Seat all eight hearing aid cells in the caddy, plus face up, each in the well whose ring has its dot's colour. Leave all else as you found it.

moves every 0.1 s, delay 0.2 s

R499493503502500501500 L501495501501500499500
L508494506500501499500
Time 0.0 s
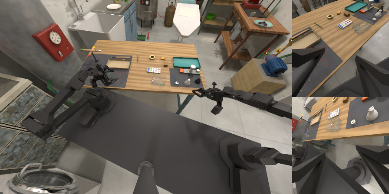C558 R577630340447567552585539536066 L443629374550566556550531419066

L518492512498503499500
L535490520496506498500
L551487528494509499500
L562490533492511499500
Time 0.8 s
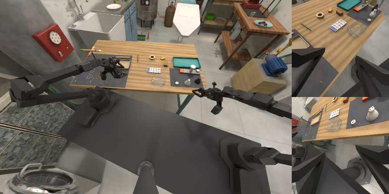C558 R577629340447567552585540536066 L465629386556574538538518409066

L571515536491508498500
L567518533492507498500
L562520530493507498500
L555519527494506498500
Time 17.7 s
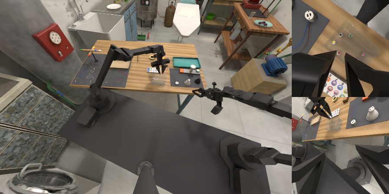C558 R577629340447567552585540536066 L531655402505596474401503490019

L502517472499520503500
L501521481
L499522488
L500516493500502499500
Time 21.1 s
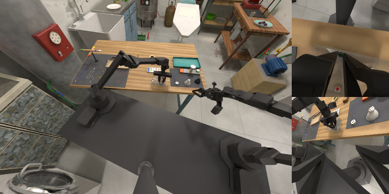C558 R577630340447567552585540536066 L530672388489595472403497526011

L510437523502498496500
L506435527503491495500
L500441530504479493497
L495452532505466491497
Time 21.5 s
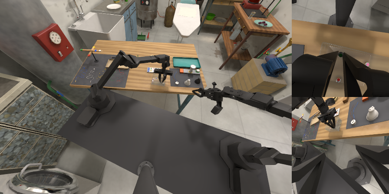C558 R577630340447567552585540536066 L531663391489595471403496525011

L492460534506456488497
L488471534505450488500
L487479533504447488500
L488482531502446488500
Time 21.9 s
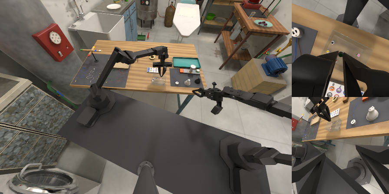C558 R577630340447567552585540536066 L529654400503596474401500489011

L488482531501445488497
L488484531500446488497
L486486533500447487500
L486490535499450487500
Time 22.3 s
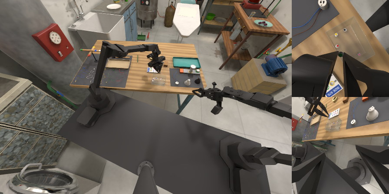C558 R577630340447567552585540536066 L524654409524596483425508435011

L485495538499451487497
L485498540499453487497
L485499540499454487500
L486502538498457487500
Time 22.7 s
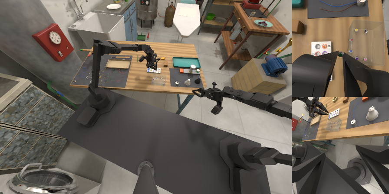C558 R577630340447567552585540536066 L519656418539592498471510405011

L487508535498460489497
L488511529498469491497
L490513522499480494500
L492514514500489496497
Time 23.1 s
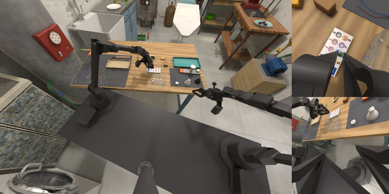C558 R577630340447567552585540536066 L514661429545588515519507402011

L495509510
L497505507501497498497
L499500505501499499497
L499497504501499499497
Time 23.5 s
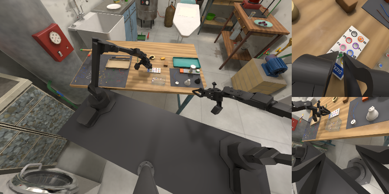C558 R577630340447567552585540536066 L512667433546587520531505405011

L500495504501500499497
L500495504501500499497
L500495504501500499497
L500494504501499499497
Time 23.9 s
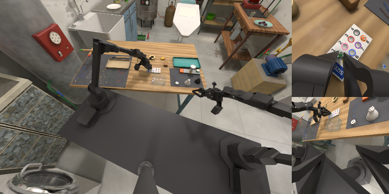C558 R577630340447567552585540536066 L511668433546587519531505405011

L500493505501499499497
L500493505501499499497
L500493505501499499497
L501493505501499499497
L501493505501499499497
L501493505502499498497
L501492505502499498497
hold
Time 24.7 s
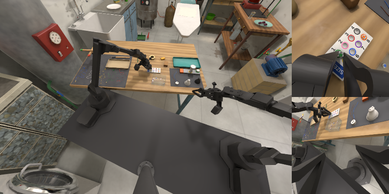C558 R577630340447567552585540536066 L511668433545587519531504405011

L500493506
L500493508502498499500
L499494509
hold
L500495507
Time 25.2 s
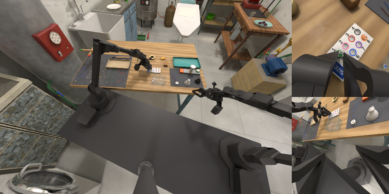C558 R577630340447567552585540536066 L511668433545587520532505405011

L502498504501499499500
L502499503
L502498502501500500497
hold
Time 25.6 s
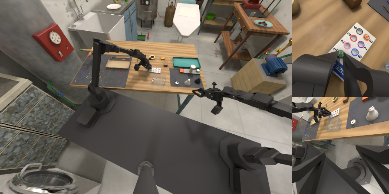C558 R577630340447567552585540536066 L510669434545587520533505406011

hold
hold
hold
L502496502500500499500
hold
